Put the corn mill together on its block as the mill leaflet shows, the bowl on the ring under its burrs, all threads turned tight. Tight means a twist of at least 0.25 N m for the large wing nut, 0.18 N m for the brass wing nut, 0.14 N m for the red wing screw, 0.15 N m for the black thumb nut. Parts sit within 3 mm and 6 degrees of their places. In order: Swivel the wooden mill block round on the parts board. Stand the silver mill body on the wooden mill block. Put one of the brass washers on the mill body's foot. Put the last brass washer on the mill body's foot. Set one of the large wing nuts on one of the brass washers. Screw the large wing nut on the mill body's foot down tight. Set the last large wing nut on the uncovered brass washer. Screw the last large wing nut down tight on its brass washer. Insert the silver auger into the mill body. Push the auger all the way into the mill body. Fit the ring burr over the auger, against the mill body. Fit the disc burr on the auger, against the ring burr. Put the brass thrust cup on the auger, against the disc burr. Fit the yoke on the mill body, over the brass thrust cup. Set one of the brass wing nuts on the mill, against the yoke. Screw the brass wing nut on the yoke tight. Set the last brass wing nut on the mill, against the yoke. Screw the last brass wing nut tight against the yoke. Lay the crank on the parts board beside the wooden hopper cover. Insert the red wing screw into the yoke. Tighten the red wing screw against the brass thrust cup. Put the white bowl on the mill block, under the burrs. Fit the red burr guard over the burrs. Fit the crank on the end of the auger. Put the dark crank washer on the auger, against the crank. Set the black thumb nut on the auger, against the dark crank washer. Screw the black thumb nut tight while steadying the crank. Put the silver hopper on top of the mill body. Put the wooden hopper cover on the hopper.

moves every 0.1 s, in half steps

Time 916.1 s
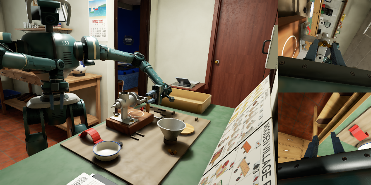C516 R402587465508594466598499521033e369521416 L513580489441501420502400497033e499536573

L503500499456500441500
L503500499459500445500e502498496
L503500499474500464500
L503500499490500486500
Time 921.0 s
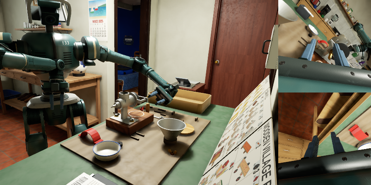C516 R402587465508594466598499521033e369521416 L520579484440501420434442548045e500543567

L471498521495500493500
L471512521494500495500
L477528517494500495500
L483538511495502493500
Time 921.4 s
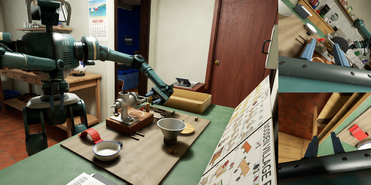C516 R402587465508594466598499521033e369521416 L515582488441500419432447550046e499539572

L494542503496502491500
L507536495494500490500e501526476
L519524485495500493500
L526510480495500493500
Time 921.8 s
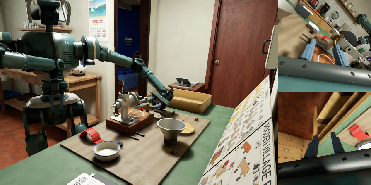C516 R402587465508594466598499521033e369521416 L517588487440500420429453553046e499545567

L530494477495500493500
L530478477496498491500
L523464483496498491500
L514456490495498493500
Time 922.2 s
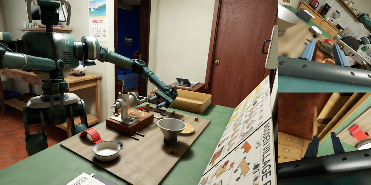C516 R402587465508594466598499521033e369521416 L521585483440501420427459554046e500546563

L503454499494500495500
L489464508495500493500
L479476514495500493500
L475488518495500493500
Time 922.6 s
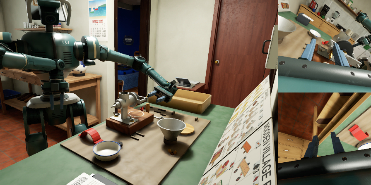C516 R402587465508594466598499521033e369521416 L519577484441501420424466555045e500541568

L471506521494500495500
L474522520494502495500
L482536513495502493500
L493542505495502493500
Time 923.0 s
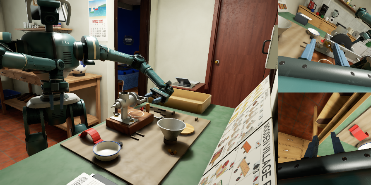C516 R402587465508594466598499521033e369521416 L515581488440500420423472557046e499539571

L504542497495500493500
L514530490495500493500
L523514483496500491500
L527502478496500491500
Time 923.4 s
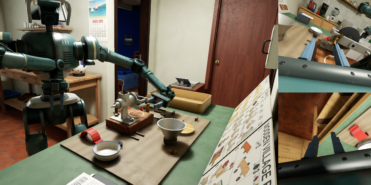C516 R402587465508594466598499521033e369521416 L517586486440500420422477558046e499546567

L527486478495500493500
L523470483495498493500
L512460490495498493500
L504458497495500493500
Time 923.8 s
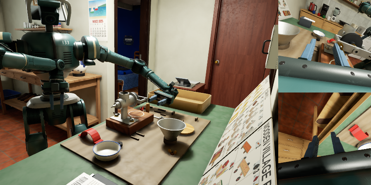C516 R402587465508594466598499521033e369521416 L522581483440501420421485559046e500546564

L500470500496500495500
L500488500
hold
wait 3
L505502512
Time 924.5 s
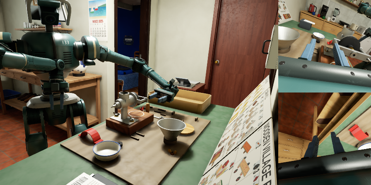C516 R402587465508594466598499521033e369521416 L522578482440501420420487559046e500544566

L509502525502500501493
L496504534503500504500
L475506534503500506490
L464508531505500507500
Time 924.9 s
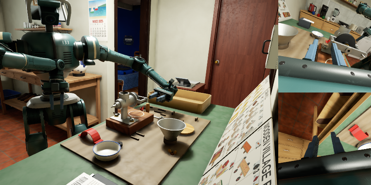C516 R402587465508594466598499521033e369521416 L520579488441500420421484559033e500541569

L465506524505500507500
L470504509
L477502492
L481500481500502500500
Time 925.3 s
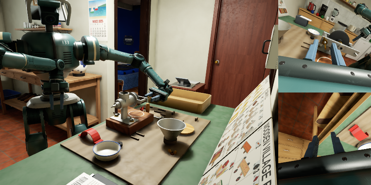C516 R402587465508594466598499521033e369521416 L514580491441500419421480558033e499537574

L484500478500502500467
L490500486
hold
hold
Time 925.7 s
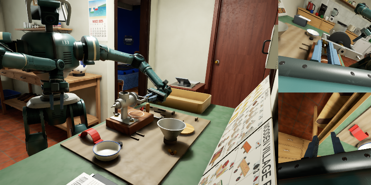C516 R402587465508594466598499521033e369521416 L512580488440500420422480559014e499538573

hold
hold
L502500501497500496500
L502500501484500478500
L502500501469500457500
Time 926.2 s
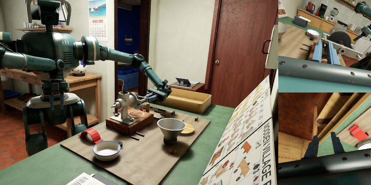C516 R402587465508594466598499521033e369521416 L512580488440500420421487559013e499538573

L502500501461500446500e504496497
L502500501458500442500
L502500501459500445500
L502500501459500445500
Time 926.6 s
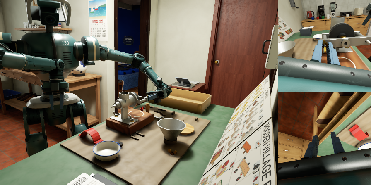C516 R402587465508594466598499521033e369521416 L512580488440501420424529558013e499537573

L502500501466500453500
L503500499474498464500
L503500499479500471500
L503500499480500474500
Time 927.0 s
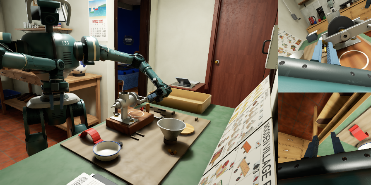C516 R402587465508594466598499521033e369521416 L512580488440501420437561548013e499538574

L503500499487500482500
hold
hold
L503500499499498497518
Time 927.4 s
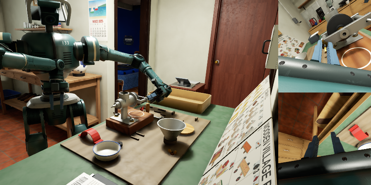C516 R402587465508594466598499521033e369521416 L512580488440501420443570543013e499538574

hold
L503500499498500499500
hold
L501500503
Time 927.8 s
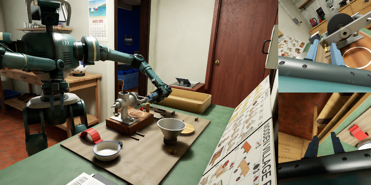C516 R402587465508594466598499521033e369521416 L512580487440500420444571543031e499538574

L510500516
L522500532
L527500539
L526500536
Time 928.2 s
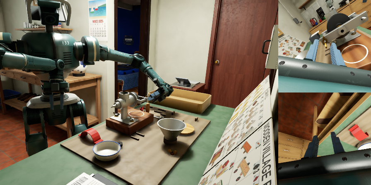C516 R402587465508594466598499521033e369521416 L515580492440501420444571543031e499538574

L516500522
L507500508
hold
hold
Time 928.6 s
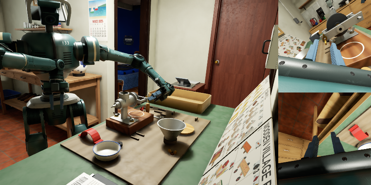C516 R402587465508594466598499521033e369521416 L518579496440501420444571543031e499538574

L520500513507500495500
L542500524516500486500
L551496511531500476500
L549496487544500467500
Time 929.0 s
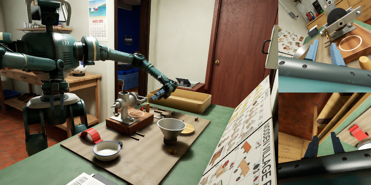C516 R402587465508594466598499521033e369521416 L525579498441515421450570551031e499536574

L551494472552500462500
L552494473554500461500
L554494474553500462500
L552492478549500462500
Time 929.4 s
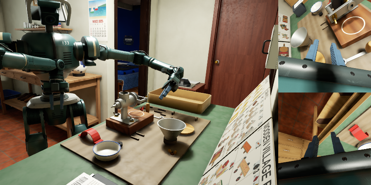C516 R402587465508594466598499521033e369521416 L535578493450558435468558575031e502533570

L534496486531498476500
L513498496514498490500
hold
hold
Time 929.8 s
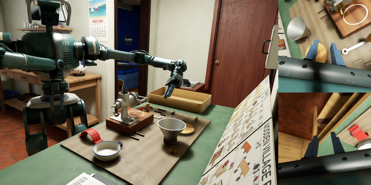C516 R402587465508594466598499521033e369521416 L540577491458571444474549583031e503532566

L500502500
hold
B500500497
B501499488
B503497474
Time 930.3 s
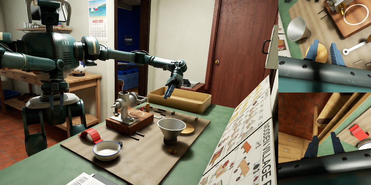C516 R401587465508594466598499520033e368521416 L540578490457571444474549583031e503532564

B505495460
B506494448
B506492439
B507491430
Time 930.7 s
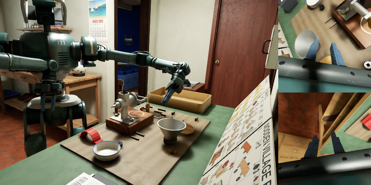C516 R393587459504594465600499508033e352521414 L533578468451571450484549586031e507532543

B508490424
B508490422
B508490422
B507491424
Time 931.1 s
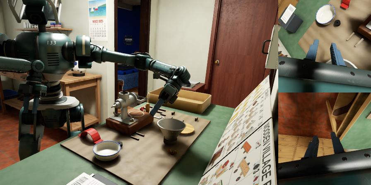C516 R376587452496594465599499486033e326521417 L515578429441571462504549587031e505532508

B507492430
B506493438
B506493447
B504495459
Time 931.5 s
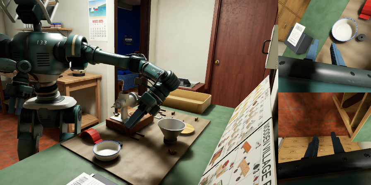C516 R359587449489594467594499466033e305521424 L490578397434571476522549584031e499532480

B503497472
B501498486
hold
hold
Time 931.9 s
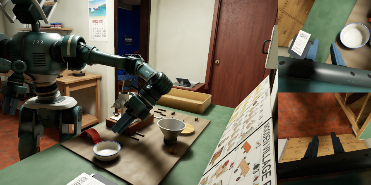C516 R355587449487594467592499461033e300521427 L482578390433571479527549583031e496532472

hold
hold
hold
L509504505518480500500
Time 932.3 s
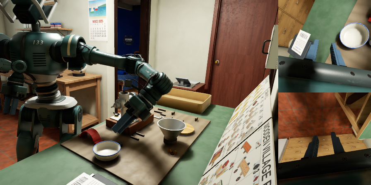C516 R355587449487594467592499461033e300521427 L483578390433571479526549583031e496532473

L520508508538462502503
L526510511546452502500
L524510510546452502500
L524510510546452499500
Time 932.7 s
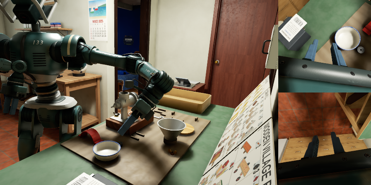C516 R355587449487594467592499461033e300521427 L487579392438576480502526596034e496531473

L524510510546450499500
L524510510545448501500
L526510511543448500503
L524510510541448499500
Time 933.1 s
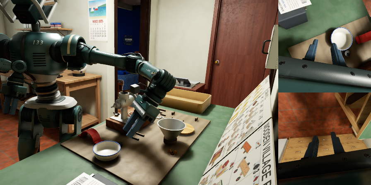C516 R355587449487594467592499461033e300521427 L492581394446583485463492592036e496531472

L524510510540448496503
L524510510540446496500
L524508510539444495500
L524508510537444494500
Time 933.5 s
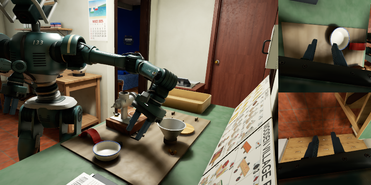C516 R355587449487594467592499461033e300521427 L497583396453588490431470566039e496531471

L526510511537444494500
L526510511534444495500
L526510511533442493503
L526508511531442492500
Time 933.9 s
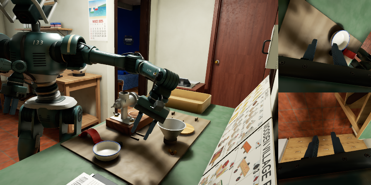C516 R355587449487594467592499461033e300521427 L503585399460592495410463524042e495530470

L524508510530442491500
L524508510530440491500
L524508510528440490500
L524510510526440489500
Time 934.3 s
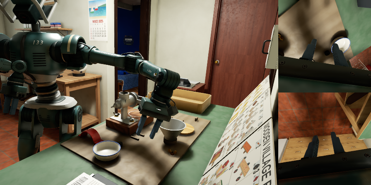C516 R355587449487594467592499461033e300521427 L507587400467594499407468482042e495530470

L524510510526440489504
L524508510524440488500
L526508511523438487500
L526508511521438486500
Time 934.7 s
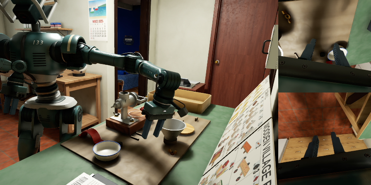C516 R355587449487594467592499461033e300521427 L513589403476597504425484435046e495530469

L526508511521438486500
L524508510519438485500
L524510510518438482500
L526508511516438482500
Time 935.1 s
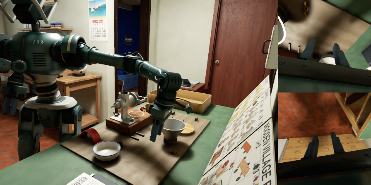C516 R355587449487594467592499461033e300521427 L518590405485598509460502408046e494531468

L526508511514438482500
L526508511512436481500
L524508510512436481500
L526508511510436481500
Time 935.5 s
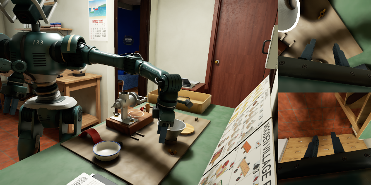C516 R355587449487594467592499461033e300521427 L523592407493599513506513401046e494531467

L527508509511438479500
L526508511509438478500
L524508510507438479500
L526506511503436477500
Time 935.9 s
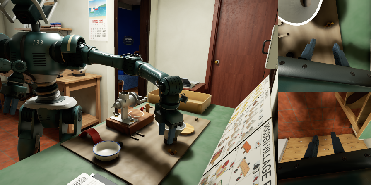C516 R355587449487594467592499461033e300521427 L528593409501598517545515412046e494532466

L526508511503436477500
L524508510503438477500
L524512510503442477500
L520528513502458483500
